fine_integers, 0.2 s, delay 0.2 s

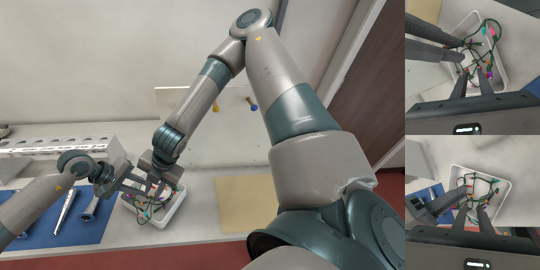R 471 -124 94, 24 25 -94, -82 -47 -34, 30. L 538 -114 46, -10 -52 -85, -11 85 -51, 29. Camera 122 -56 594, 60 -50 -62, -64 -77 0
47063,-12421,9431,-24246,13788,-1242,2955,53832,-11419,4571,1256,-29036,8172,2943

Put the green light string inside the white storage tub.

46911,-11872,10300,-24491,13493,-1574,2991,53951,-11155,5306,1257,-29039,8174,2980
